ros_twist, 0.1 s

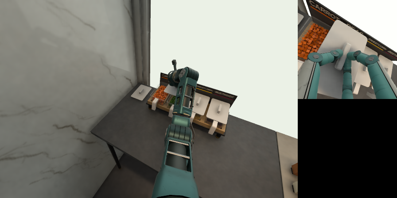R 755 193 1150, 67 -1 -75, 0 -100 1, 7, tips 0 -20 152, 6 4 150, -7 4 149. Base. Camera 101 40 1663, 62 35 -71, 49 -87 0

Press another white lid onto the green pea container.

twist: {linear: {x: 0.002, y: -0.001, z: -0.025}, angular: {x: 0.00, y: 0.00, z: 0.00}}
gripper: {position: 0.022}
thumb: {thumb_x: 0.000, thumb_y: 0.000, thumb_z: 0.000}
index: {index_x: 0.000, index_y: 0.000, index_z: 0.000}
middle: {middle_x: -0.010, middle_y: 0.000, middle_z: 0.005}
cmd_vel: {linear: {x: 0.000, y: 0.000}, angular: {z: 0.00}}
